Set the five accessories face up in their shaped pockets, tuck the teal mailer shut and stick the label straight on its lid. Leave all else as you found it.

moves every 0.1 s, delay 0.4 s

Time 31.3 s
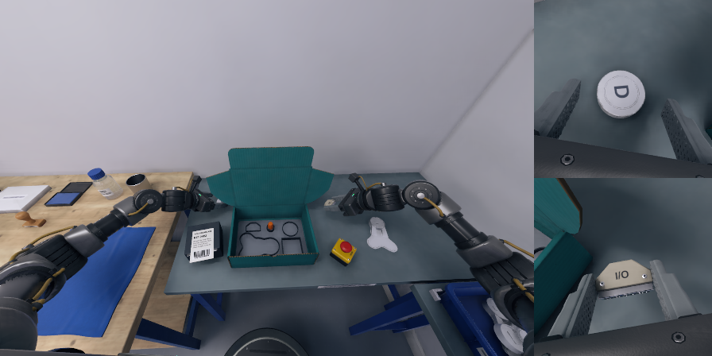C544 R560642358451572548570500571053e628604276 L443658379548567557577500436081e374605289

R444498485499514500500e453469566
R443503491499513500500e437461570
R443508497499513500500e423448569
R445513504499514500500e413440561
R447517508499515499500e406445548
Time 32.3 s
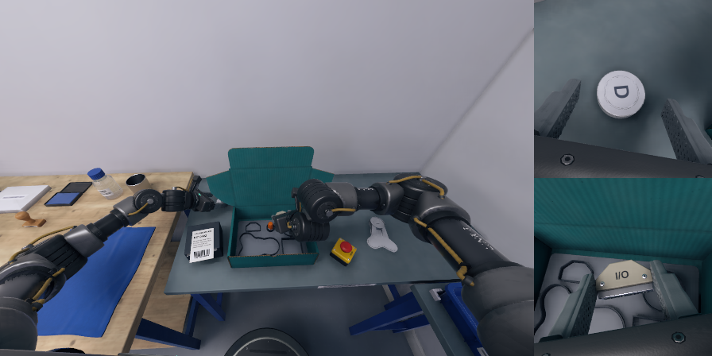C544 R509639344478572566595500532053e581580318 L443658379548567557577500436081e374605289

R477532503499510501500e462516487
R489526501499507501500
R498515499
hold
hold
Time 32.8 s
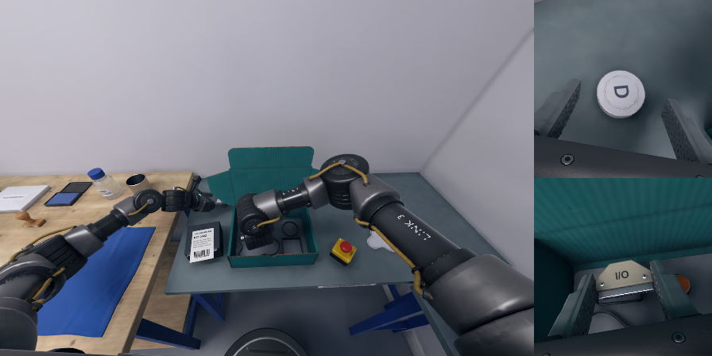C544 R487652349494572570600499509053e541572320 L443658379548567557577500436081e374605289

hold
hold
hold
hold
R500500499
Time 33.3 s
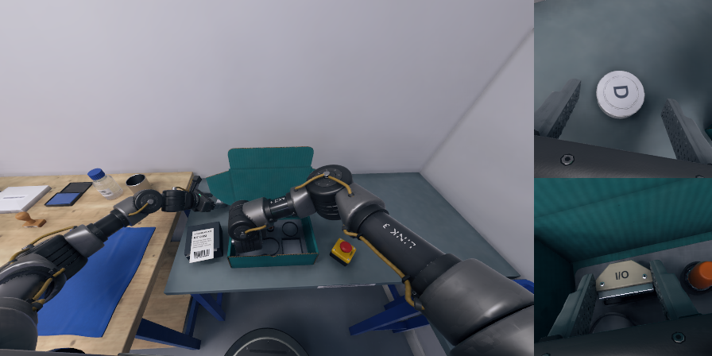C544 R484659349498572570600500503053e536577317 L443658379548567557577500436081e373605289

R500500499
hold
hold
R501504501500499500500
R502508501500498499500
R502511501
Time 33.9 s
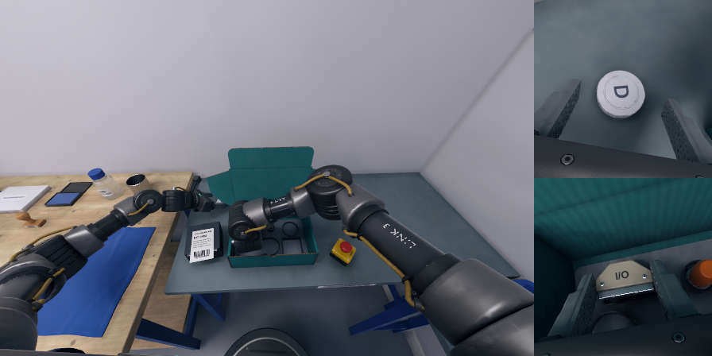C544 R484659349498572569600500503053e536578317 L443658379548567557577500436081e374605289

R501510500
R500506500
hold
hold
hold
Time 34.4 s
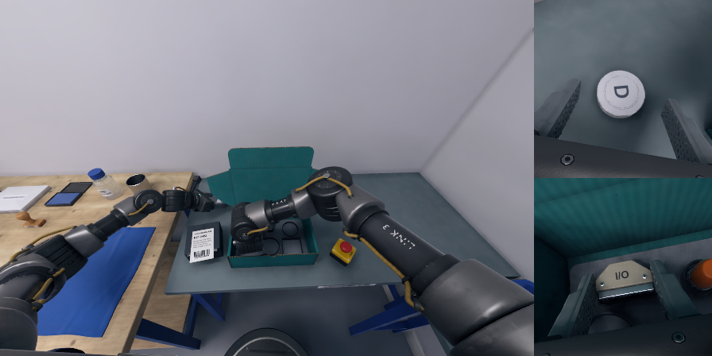C544 R484662349497572569600499505053e537579317 L443658379548567557577500436081e373605289

L505508505
L509516510
L510519511
L508514509
L504508505
hold
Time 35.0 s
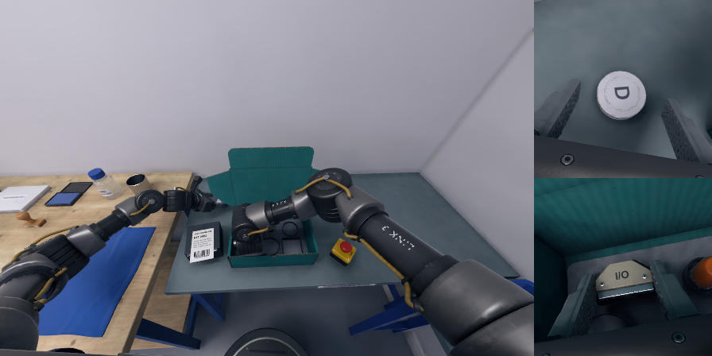C544 R484663349497572569600499505053e537579317 L444660380548567557577500436081e374606289

L500500500
hold
hold
hold
R500501500500500500510 L500500500500500500464
hold
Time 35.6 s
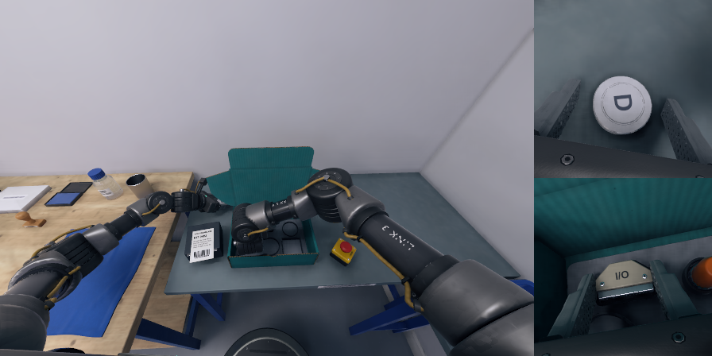C544 R484663349497572569600499505053e537579317 L447665383548567557577500436081e380609292

hold
hold
hold
hold
R501498500 L499497500
R502483499 L494483502
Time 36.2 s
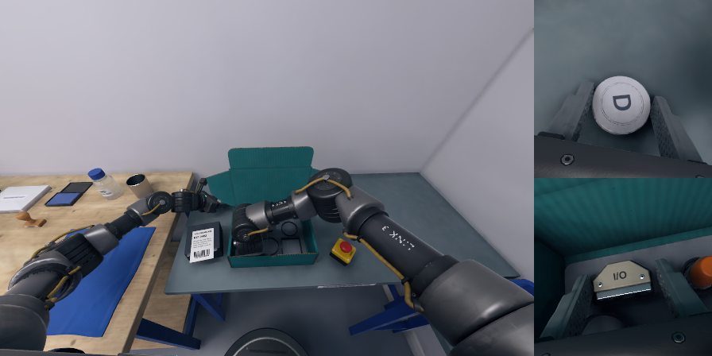C544 R484663349497572569600499505062e537580317 L447665383548567557577500436056e379609292

R505465498e503478507 L486468502
R512452495e503459511 L474460496500502500500
R522450492500500500500e501442510 L464462486500503500500
R536457490499500500500e508434510 L459466476500503500500
R547468490498501500500e514435506 L462473465499503500500
R556480492494502500500e528443505 L478482454499503500500
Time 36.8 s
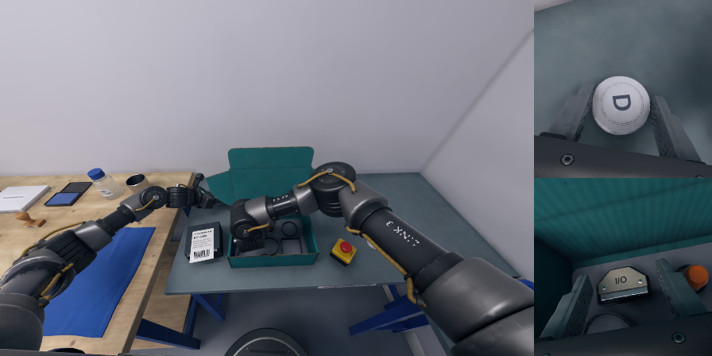C544 R485655348497572569600500505063e538576318 L443657383548567557577500436055e377606292

R560487494490503501500e547455505 L495485448500503500500
R564493496488504501500 L513492443500504500500
R563495497487503501504 L524493446500504500500
R563497498488503501500 L534492450499504499500
R561499499488503502507 L540488457499503499500
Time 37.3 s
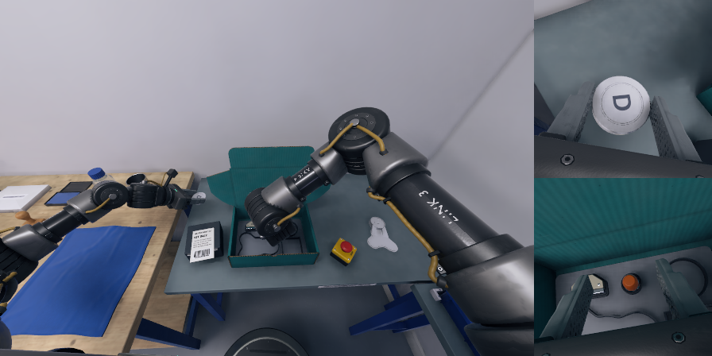C544 R506638344497575566600501504063e544547322 L428643368550567554574500432055e360594281

R561502500488504502500e579498484 L546481469500503500500
R561504502488504501504e576498478 L549473482500503500500
R561507503488503501500e567502475 L551469496500503500500
R560510505488503501503e560505473 L551470506499503500500
R559511506488503501500e551504473 L554476512500504500500
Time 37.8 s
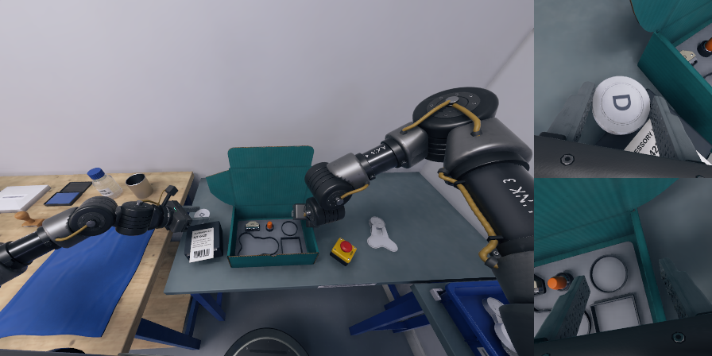C544 R535636343498587550600504498070e580538321 L441638344553567552570500428055e353591271

R559513506488504501503e546510473 L557485511
R559513507488504501500e539513475 L559497509500503500500
R558514507488504500500e534520477 L559506507500503500500
R558515508489504500500 L558515505500503500500
R557517508489504500500 L556521503500503500500
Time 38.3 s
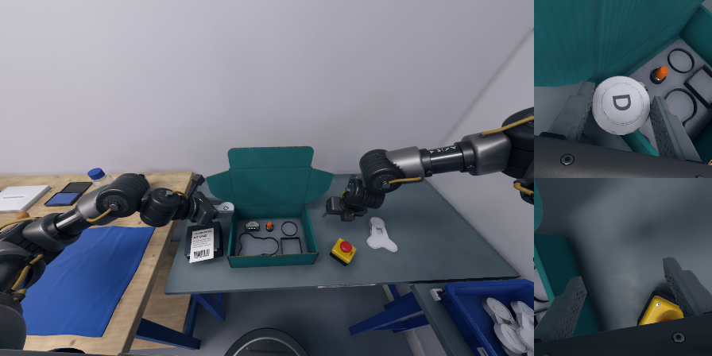C544 R565641344499595531600504492080e612539309 L466625343556567549566500425055e367593291

R557518509489504499500 L554526502
R556518509489503499500 L552529502
R555518510490503499500 L549533501
R552517511493502499500 L547535501
R535511507496502499500e496514504 L544539501
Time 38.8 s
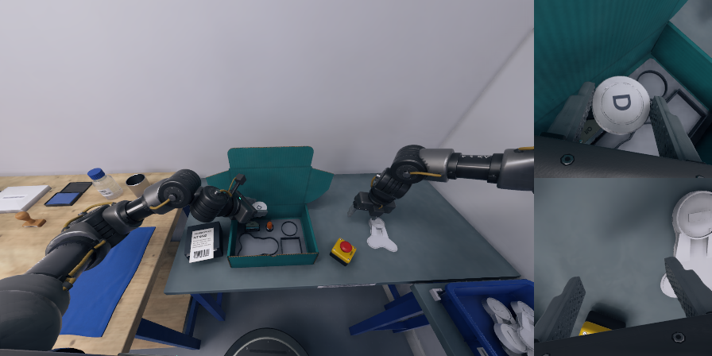C544 R593648348499599512599503484080e627547299 L495631346558567546562500421055e393601308

L537541501
R501500500 L524538500
L512531500501500499500
L503519500
hold
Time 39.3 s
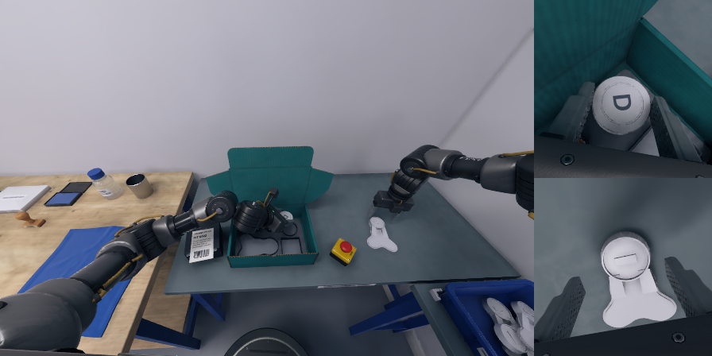C544 R616656352499600499598500480080e625554300 L519648347558568545562499421055e414614306

hold
hold
L497504500
L494507499
L494511499
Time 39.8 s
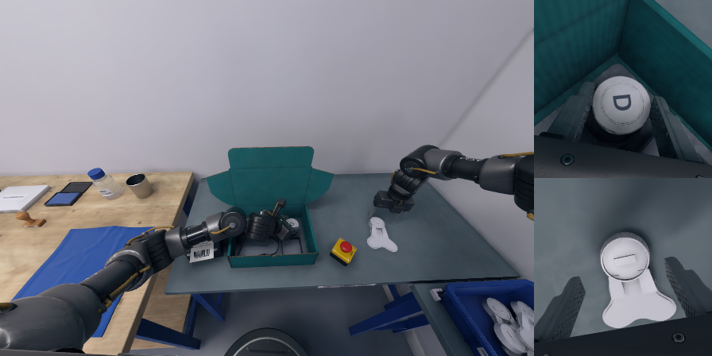C544 R616656352500600499598500480080e626554300 L524658347559567546562500421055e419620302

L497511500
L499509500
hold
hold
hold
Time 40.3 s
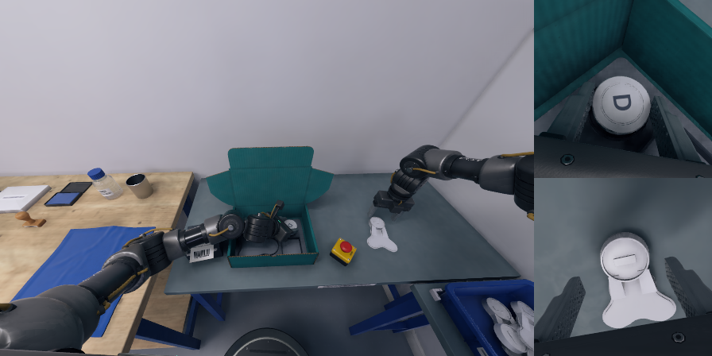C544 R616656352500600499598500480080e626554300 L523661347559567546562500421055e418621301

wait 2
R501513499
R502526499
R501530499
R501522500
R500512500
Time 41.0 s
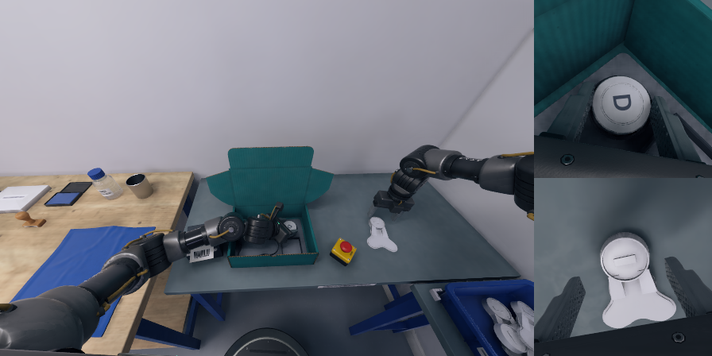C544 R616656352500600500598500480080e626554300 L522663347559567546562500421055e417622300

hold
hold
hold
hold
hold
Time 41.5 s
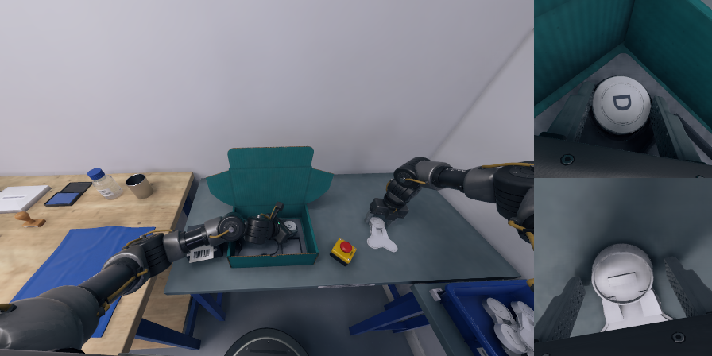C544 R616667352500600499598500480080e623562302 L522663347559567546562500421055e417622300

R500500500500499500465 L500500500500500500511
hold
hold
hold
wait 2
R499497500500502500500 L499497500
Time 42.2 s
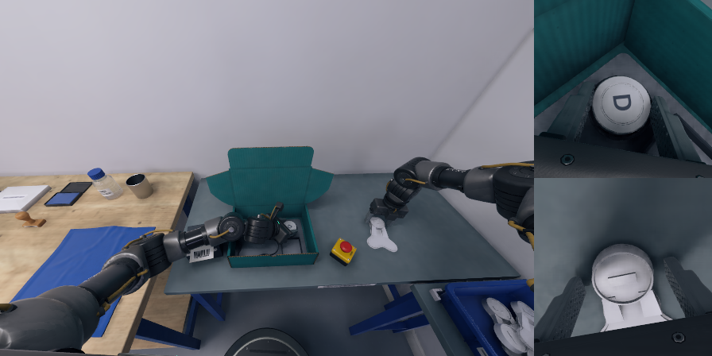C544 R616667352500600499598500481071e623562302 L522663347559567546562500421061e417622300

R494483499500507500500 L497482499
R487468498500512500500 L492465499
R475460495500517500500 L477459497501499500500
R465461492500519500500 L461464495
R455466491500520500500 L447474495500498500500
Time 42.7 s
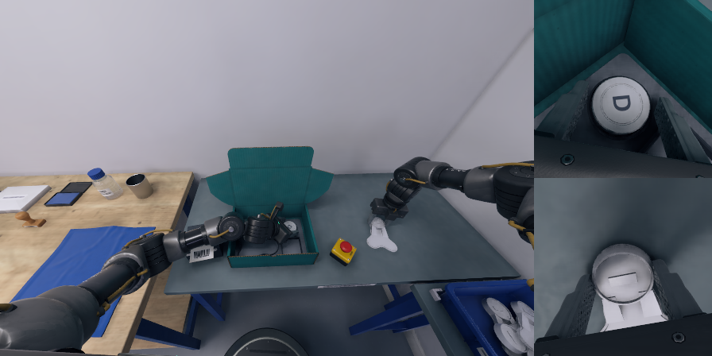C544 R616666352500600499598500479057e623561302 L522662347559567546562500421066e417622300

R450472491499520500500 L441481497500498500495
R447477491499521500500e487489511 L438485497500498500500
R447481490499520500500e484492513 L439484498500498500487
R446483489499520501500e479488515 L439483498e447479480
R445485488500521501500e475486517 L439482499500498499492e448477476
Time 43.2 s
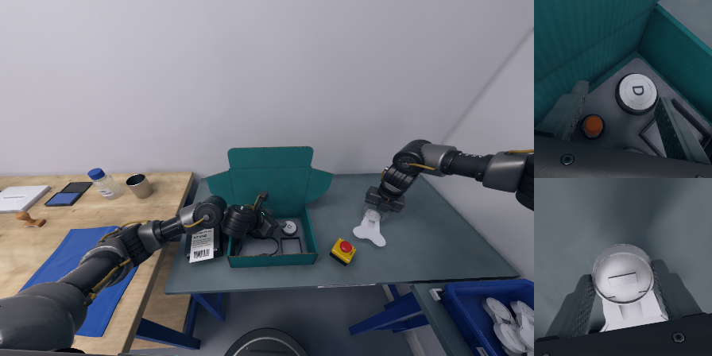C544 R601648349500600501587500451057e626553300 L506645345558566547563500423066e406615303

R445488488500521500500e473488518 L440482500500498499500
R444490487500521500500e467486519 L439480503500498499493
R444492488499520501500e465490519 L441478506500498500500
R444493488499521501500e464494518 L442477508501498500500
R444496487499521501500e459495518 L444475511
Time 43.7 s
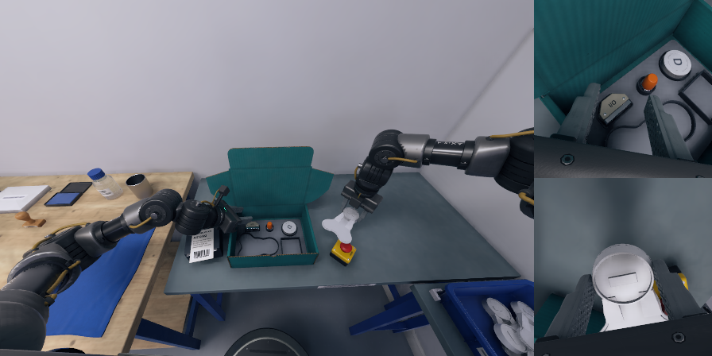C544 R574640344500600500565500424057e617547306 L476637344557566550566500425045e379605295

R444497486500521500500e456491517 L445474514500498499500
R445500486500520500500e453498516 L447472517500498499500
R444504487500520500500e455505514 L450474517500498500497
R445508487500518501500 L468481512
R446513486500514500500 L487492505
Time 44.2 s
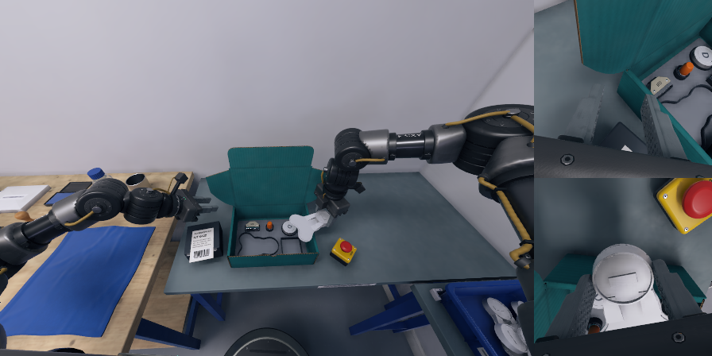C544 R547636338500600500534500406057e600543316 L447626348556565552568501427038e357589281

R447518486500509500500
R450525487
R456532488
R463537490
R476536493e473527498
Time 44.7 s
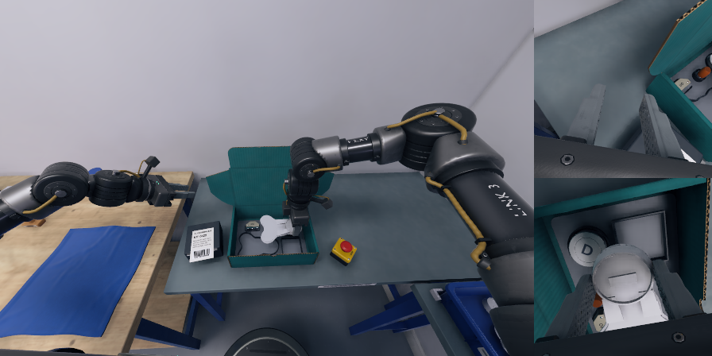C544 R519640332500600500505500400057e576545323 L431617354555565553570500428035e350578274

R488530497e487520497
R497518499e494510499 L501500500
R500508499e501505499 L501500500
Re502501500
hold
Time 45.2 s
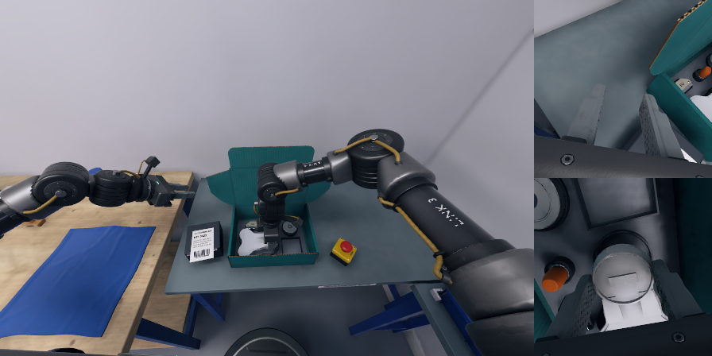C544 R501656327501600500504500400057e556559324 L431617354555565553570500428035e350578274

hold
hold
hold
R502504501499499501500
R503508502499498501500
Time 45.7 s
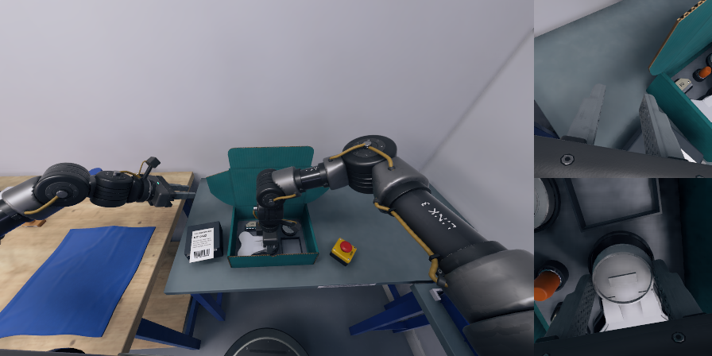C544 R501659327500600500504500400057e554562323 L431617354555565553570500428035e350578274

R503511501
R502511500
R500507500
hold
hold
hold
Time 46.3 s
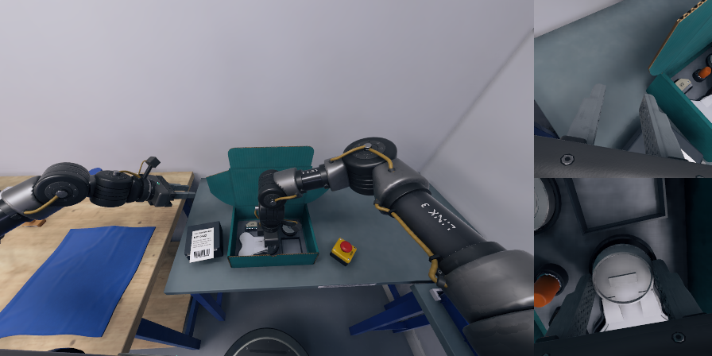C544 R501662328499600499505499400057e555564323 L431617354555565553570500428035e350578274

R500500500500500500510
R501500500500500500509
hold
hold
R500498500500499501500
R501490500501492501500
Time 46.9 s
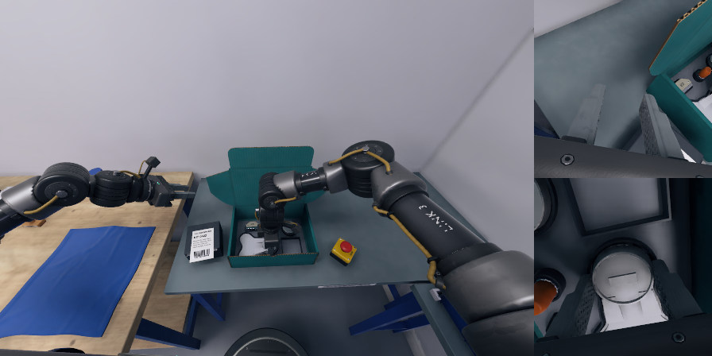C544 R501664328499600499505499400057e555565323 L431617354555565553570500428035e350578274

R503480501502484501500
R506474502502480501500
R508474502502479502500
R511476503502478502500
R514478504502479501500
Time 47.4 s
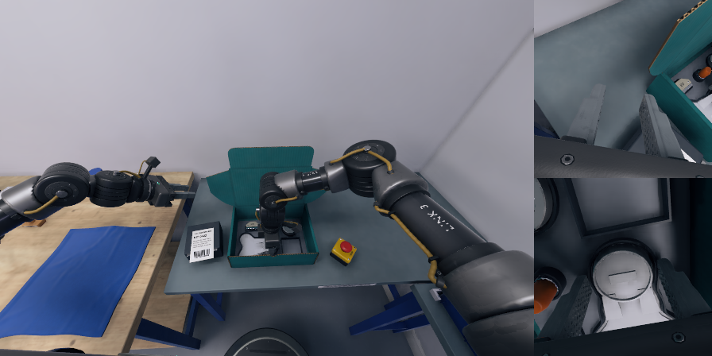C544 R502663328499600500509500400066e556564323 L431617354555565553570500428035e350578274

R517479505502479501500e517476499
R519480505502479501500
R520482505503479501500
R520483505503479501500
R521485505503479500500
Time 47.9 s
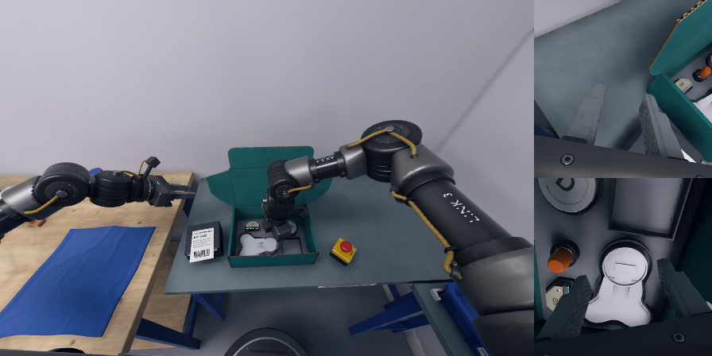C544 R506651329496600503543504410066e562553324 L431617354555565553570500428035e350578274

R522486505503479500506
R523487505503479500500
R524488505503479500505
R525490503503479500500e524487494
R525493501503479500504e526488493
